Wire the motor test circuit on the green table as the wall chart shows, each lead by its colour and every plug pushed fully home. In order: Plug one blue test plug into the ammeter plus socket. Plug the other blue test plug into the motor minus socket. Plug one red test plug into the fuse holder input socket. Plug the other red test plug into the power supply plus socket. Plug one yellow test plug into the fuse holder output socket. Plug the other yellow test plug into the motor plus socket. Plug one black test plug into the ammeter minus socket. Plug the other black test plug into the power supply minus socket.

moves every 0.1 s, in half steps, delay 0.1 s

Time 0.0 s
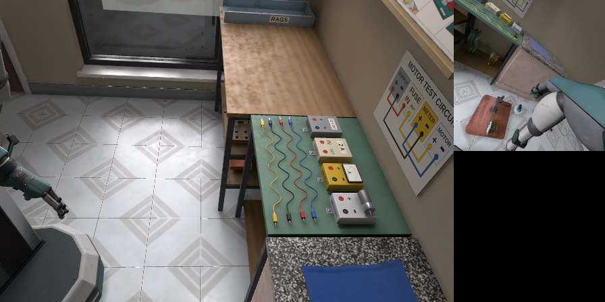C547 R392702380500600501593500464096t515488623i521606624m504606625e404572371

hold
Rm500498500
Ri498500500m500481499
Ri496500500m500456485
Ri495500500m501444462
Rm502457456
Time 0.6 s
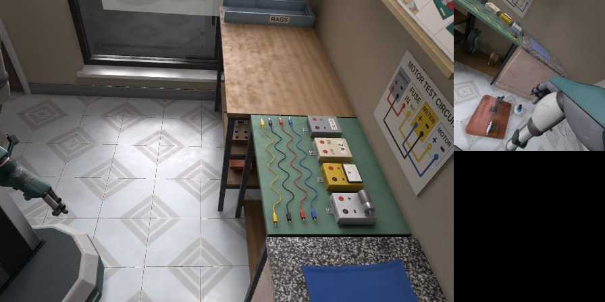C547 R392702380500600501593500464087t515488623i519605624m504574618e404572371

Ri498500500m502481467
Rm501495486
Rm501498493
Rt500501500i499499500m500500495
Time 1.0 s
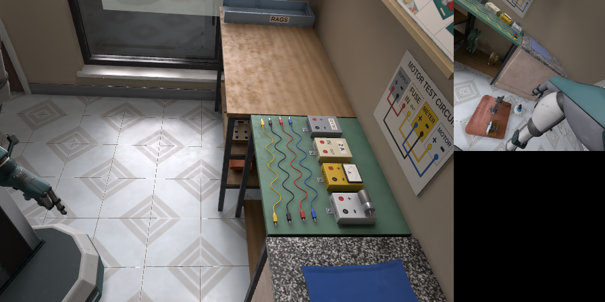C547 R392702380500600501593500464072t515488623i516605624m506544579e404572371

R515494494502502502500t500511501i499489501
R538484486505506503500t500514501
R565472478509510507500t500515501i500485501
R584460471513514508500t500513500i500487500
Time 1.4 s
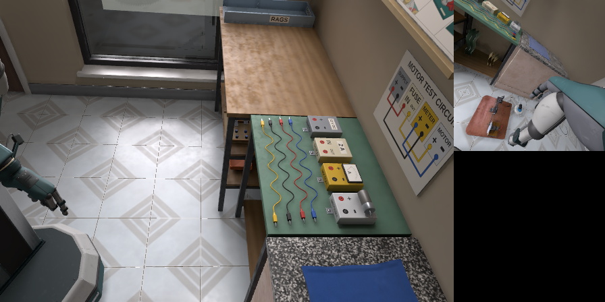C547 R397700378499600503592502462055t515499624i515595625m506544574e403567372

R596448467516518510500t500513500i500487500
R598436464518524509500t500513500i500489500
R586428466519528507500t500512500i500488500
R564424472519530503500t500510500i500488500
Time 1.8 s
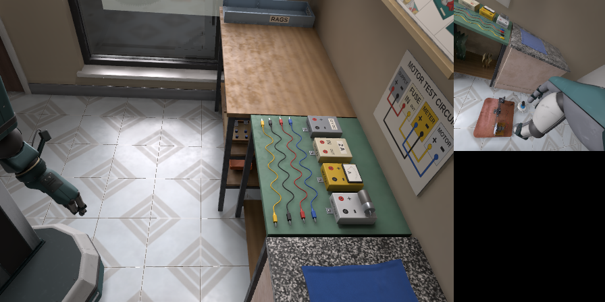C547 R419687371494598518584515448030t515516624i515577625m506544574e391543376

R538428482514528500500t500509500i500493500
R513440492512522498500t500507500i500495500
R498464498508516497500t500502500i500496500
R496486499i500499500
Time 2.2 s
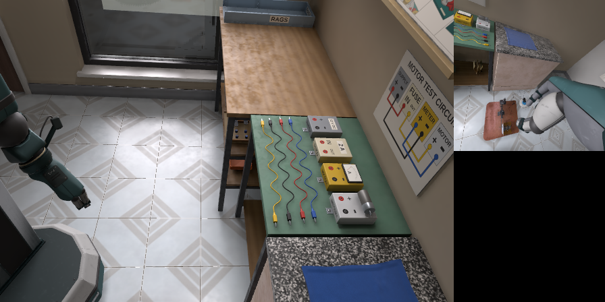C547 R423675369498596526575519437018t515524624i515570625m506544574e384534378

Rt500507498i501492498m500500499
R500500500t500501500i500499500m500500501
Rt501507499i501493499m500500499
Rt501511497i501489497m500500497
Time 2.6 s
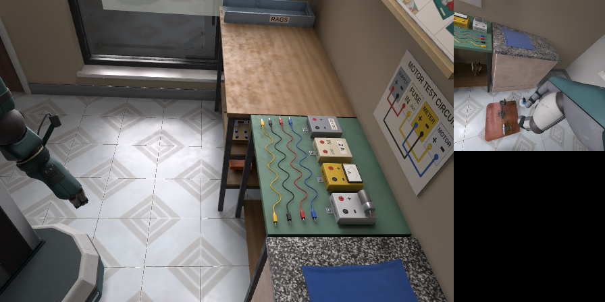C547 R423674369499596527574519435012t515527624i516566625m506544574e382533378

Rt500499500i500502500m500500501
R502506500t499495501i499506501m500500502
R500520500m500500502e502520500
R500536500e500536500
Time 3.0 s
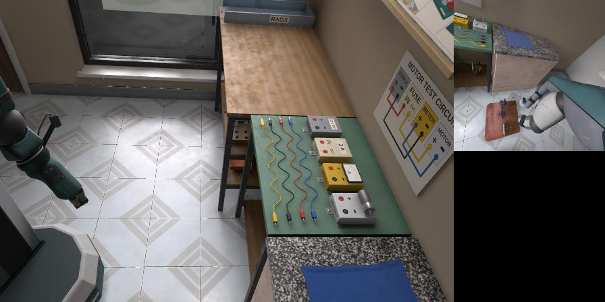C547 R423675369499596527574519435011t515528624i516565625m506544574e382533378

R500546500e500546500
R500546500e500546500
R500538500e494540501
R500522498e494524501
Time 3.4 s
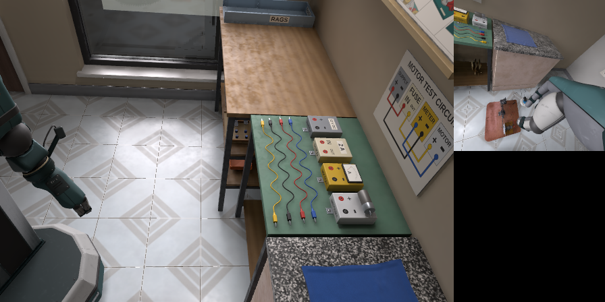C547 R423684369499596527574519435014t515526624i515567625m506544574e383541378

hold
R500500500
hold
hold
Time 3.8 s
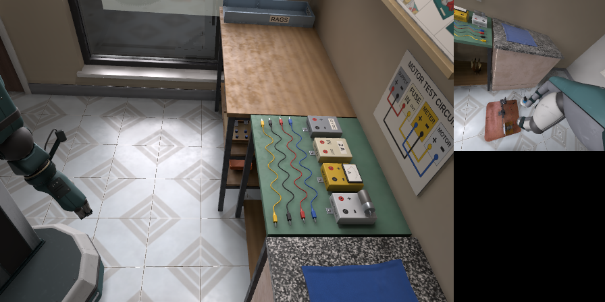C547 R423686369499596527574519435014t515526624i515567625m506544574e382544378

hold
B500500502
B500500507
B500500515
B500500524
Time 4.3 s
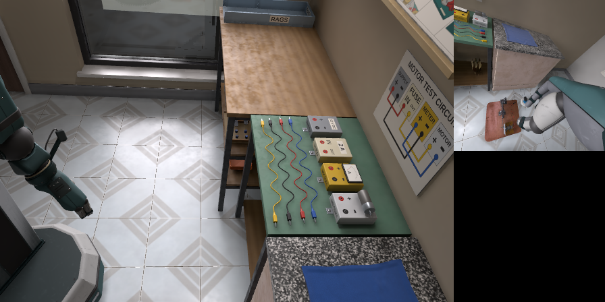C547 R424686370499596527575519436014t515526624i515567625m506544574e383544379

B500500531
B500500538
R500500500 B500500545
R500500502 B500500552
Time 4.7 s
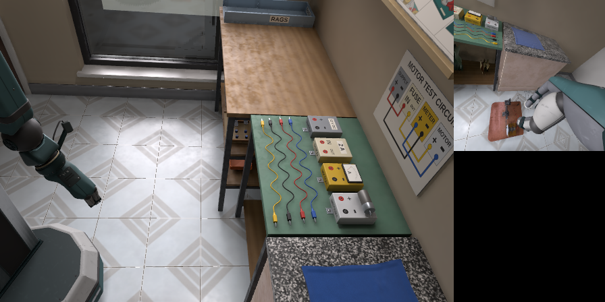C547 R426686379497596527579519442014t515526624i515567625m506544574e384544384

B500500558
B500500564
B500500569
B500500574
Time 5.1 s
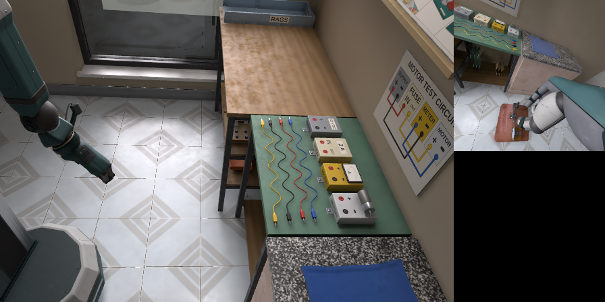C547 R429686398492596526588519456014t515526624i515567625m506544574e387544397

B500500578
B500500581
R498500502500498500500 B500500583
B500500586
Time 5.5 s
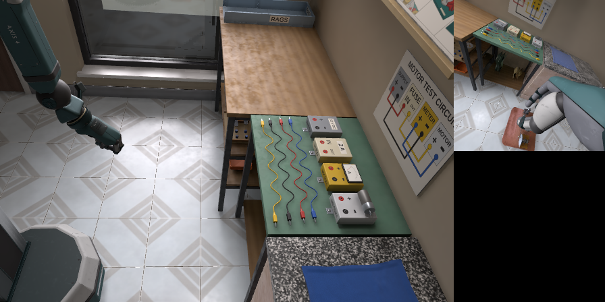C547 R428686424487596524595519476014t515526624i515567625m506544574e387544413

B500500587
B500500588
B500500588
B500500587
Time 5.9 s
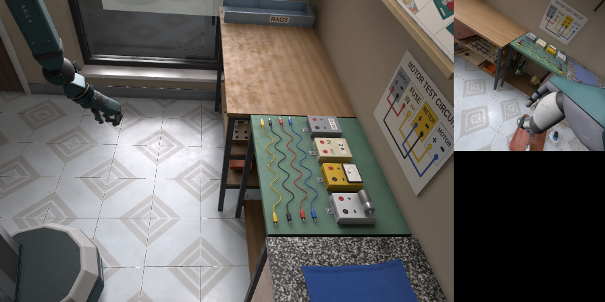C547 R419686452481596519598519502014t515526624i515567625m506544574e383544432

B500500586
B500500585
B500500582
B500500577
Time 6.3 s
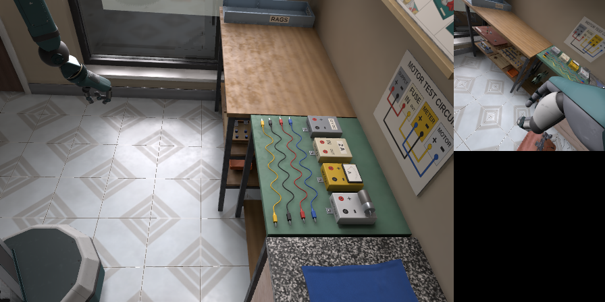C547 R404686477477596514595519526014t515526624i515567625m506544574e374544448

R502500500 B500500572
B500500568
B500500564
B500500558
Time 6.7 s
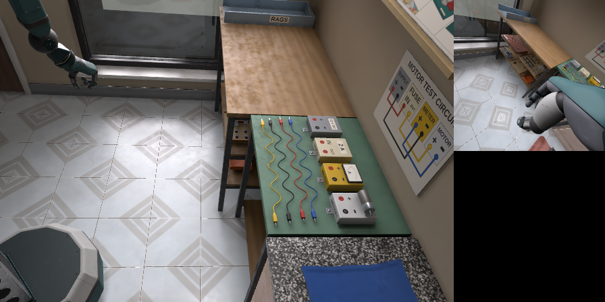C547 R387686495475596509587519545014t515526624i515567625m506544574e364544460

B500500551
B500500544
R502500498 B500500537
B500500530
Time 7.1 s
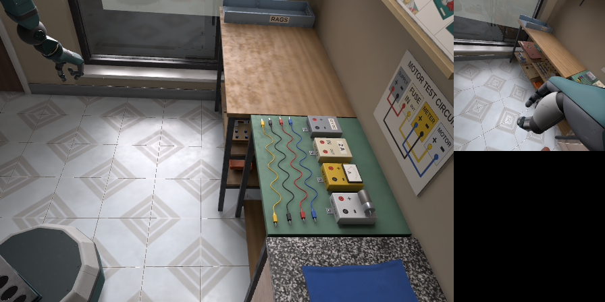C547 R373686505474596505579519558014t515526624i515567625m506544574e355544467

B500500523
B500500515
R502500500500502500500 B500500507
hold
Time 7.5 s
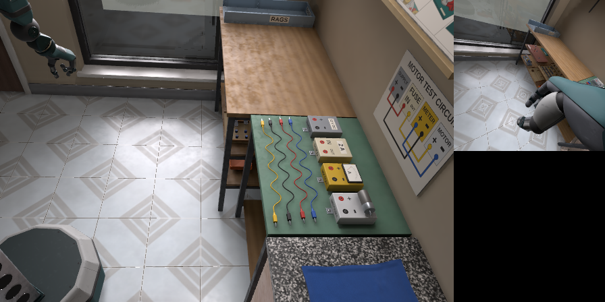C547 R366686509474596503575519563014t515526624i515567625m506544574e351544470

hold
hold
hold
B502500498
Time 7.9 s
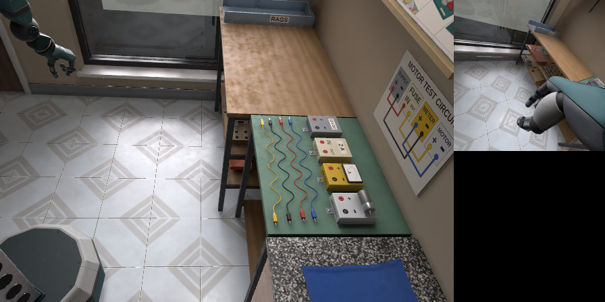C547 R366686509473596503575519563014t515526624i515567625m506544574e351544470

B508500493
B515500486
B521500478
B527499472
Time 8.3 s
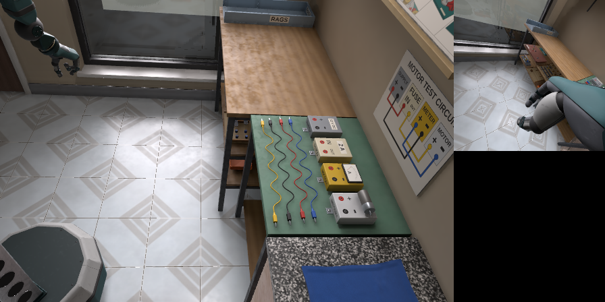C547 R370686511474596504577519561014t515526624i515567625m506544574e353544472

R502500500 B534499466
B540499461
B546498455
B551498449
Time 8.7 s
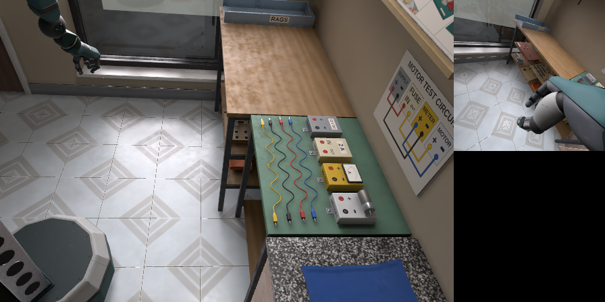C547 R389686517474596506583519553014t515526624i515567625m506544574e366544479

R502500500 B556497445
B560497441
B564496437
B568496434
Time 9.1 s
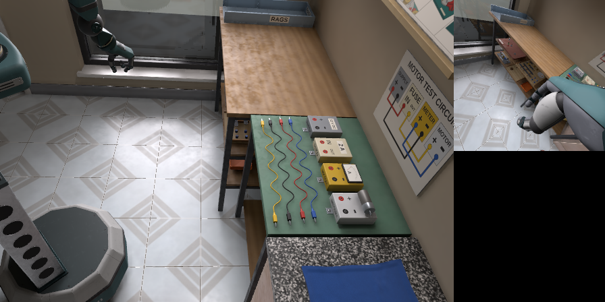C547 R419686523476596511590519539014t515526624i515567625m506544574e390544488

B571495431
R502500498 B574495429
B575495427
B576495426
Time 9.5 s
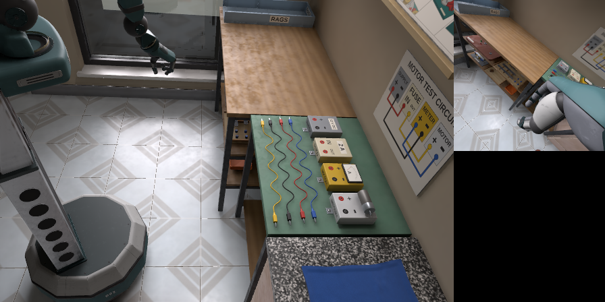C547 R458686523478596515596519520014t515526624i515567625m506544574e422544495

B576494425
B576494425
B577494426
B576495429
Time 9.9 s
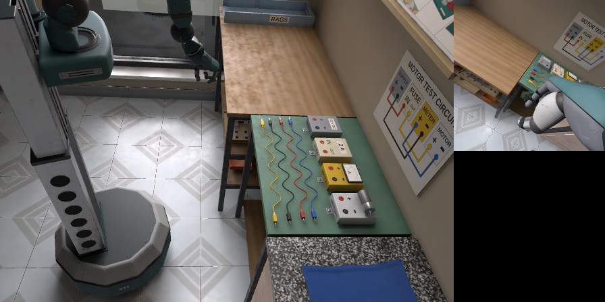C547 R499686513482596520598519498014t515526624i515567625m506544574e457544494

B573495430
B570495431
B567495434
B564496439
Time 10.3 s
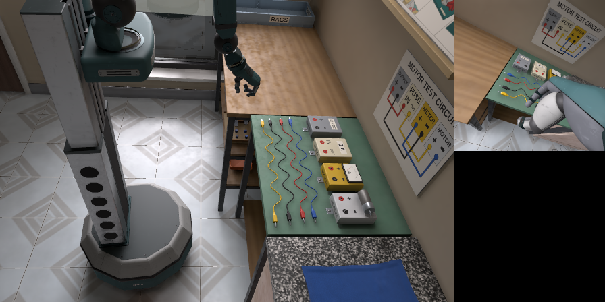C547 R535686497486596523596519478014t515526624i515567625m506544574e491544487

B561496442
B556497446
B551497451
B545497456
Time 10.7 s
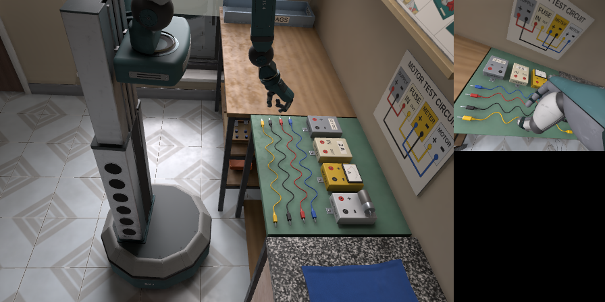C547 R562686479490596525591519462014t515526624i515567625m506544574e517544476

R498500500 B540498461
B534498469
B528499475
R498498500 B521499482
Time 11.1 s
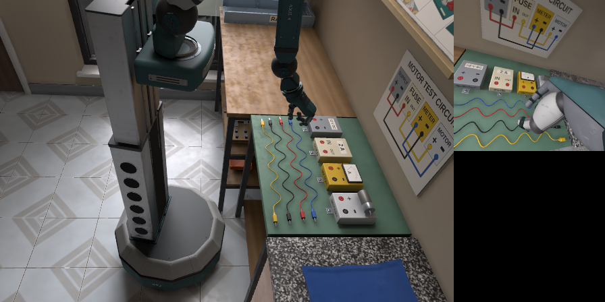C547 R577686464493596526586519452014t515526624i515567625m506544574e533545465

B514499488
R498498502 B507499493
hold
hold
